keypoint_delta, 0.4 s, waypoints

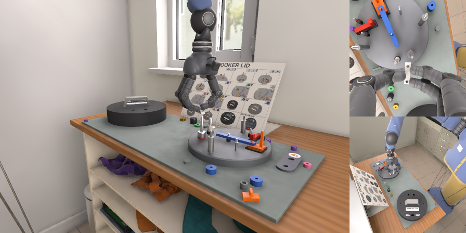R 76 168 670, -3 100 -1, -93 -3 -37, 6, tips 0 -15 159, 15 13 160, -15 13 160. Base. Camera 278, 0 27 96, 100 1 0

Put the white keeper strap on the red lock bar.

R632474462495499502513500495t500505498i500496498m500496498
